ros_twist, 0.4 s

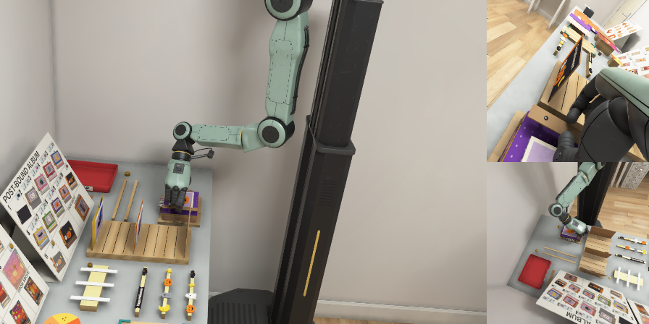R 341 17 54, 1 12 -99, 12 99 12, 6, tips 22 38 129, 24 71 130, 8 54 76, -14 52 68. Base. Camera 316 1598 1071, -9 -88 -46, -99 4 12

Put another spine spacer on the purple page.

twist: {linear: {x: 0.000, y: 0.007, z: -0.005}, angular: {x: 0.00, y: 0.00, z: 0.06}}
gripper: {position: 0.000}
thumb: {thumb_x: -0.004, thumb_y: -0.002, thumb_z: 0.000}
index: {index_x: 0.000, index_y: -0.003, index_z: 0.000}
middle: {middle_x: 0.000, middle_y: 0.000, middle_z: -0.002}
ring: {ring_x: 0.000, ring_y: 0.000, ring_z: 0.000}
cmd_vel: {linear: {x: 0.000, y: 0.000}, angular: {z: 0.000}}
